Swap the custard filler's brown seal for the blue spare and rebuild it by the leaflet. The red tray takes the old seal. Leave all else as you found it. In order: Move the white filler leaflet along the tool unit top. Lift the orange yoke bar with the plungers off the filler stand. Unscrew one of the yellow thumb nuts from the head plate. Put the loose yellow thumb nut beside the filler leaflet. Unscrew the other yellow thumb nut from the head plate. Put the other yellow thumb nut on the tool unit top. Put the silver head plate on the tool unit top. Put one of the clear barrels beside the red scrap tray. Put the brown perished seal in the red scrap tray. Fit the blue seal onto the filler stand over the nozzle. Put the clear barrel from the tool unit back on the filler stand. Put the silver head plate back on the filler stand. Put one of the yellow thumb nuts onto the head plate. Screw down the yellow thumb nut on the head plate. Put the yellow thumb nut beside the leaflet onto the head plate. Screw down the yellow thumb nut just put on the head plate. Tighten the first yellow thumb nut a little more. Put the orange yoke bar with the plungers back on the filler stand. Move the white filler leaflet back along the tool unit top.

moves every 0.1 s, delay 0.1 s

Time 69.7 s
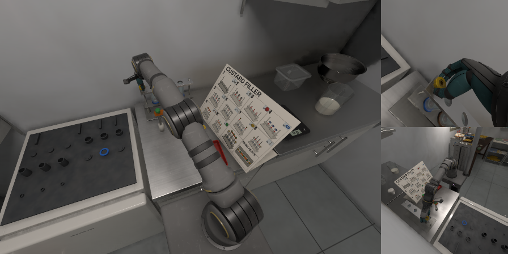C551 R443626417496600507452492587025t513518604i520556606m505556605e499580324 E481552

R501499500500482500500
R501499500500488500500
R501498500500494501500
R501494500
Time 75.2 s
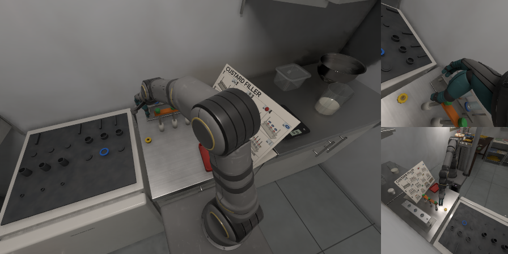C551 R454623381494600504443494582065t512501604i520579606m506578605e514551298 E481552

R523500562499509498500
R523502562499510498500
R523503562499511498500
R523503562499512498500
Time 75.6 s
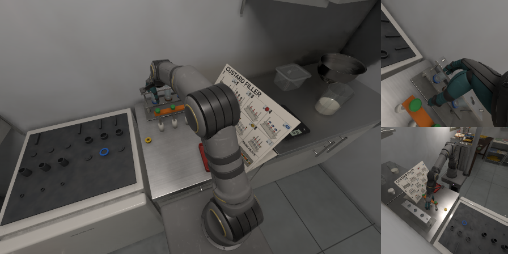C551 R463624403497600501453497588074t512496604i520582605m506583605e510559311 E481552

R522503560499512498500
R521503556499512498500
R516505544500509499500
R511507530500507499500
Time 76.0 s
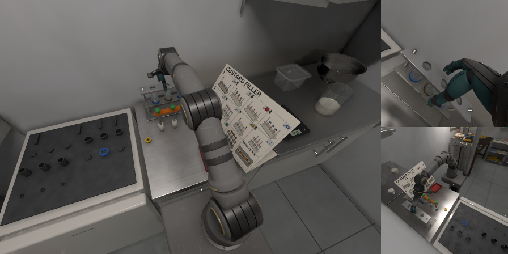C551 R470625423500600499466501594074t512496604i520582605m506583605e508575325 E481552

R506505516
hold
hold
hold
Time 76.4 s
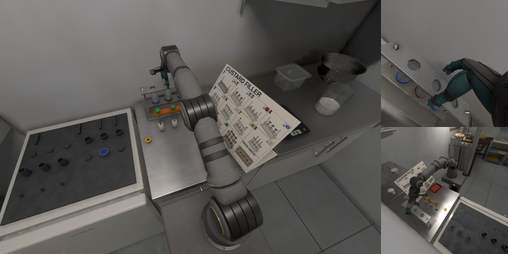C551 R472626427500600499469501595074t512496604i520582605m506583605e507580329 E481552

R500506500
R500511501501500500500
R501515501
R501513501
R501509500
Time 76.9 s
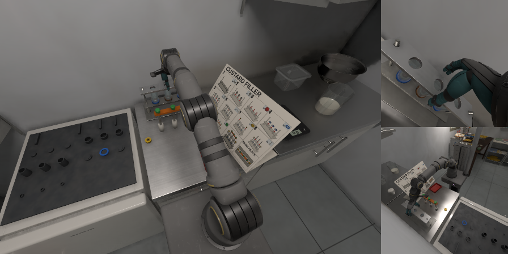C551 R472630427500600500469500595074t512496604i520582605m506583605e507580328 E481552

hold
hold
Rt500504500i500497500m500497500
Rt500506500i500495500m500495500
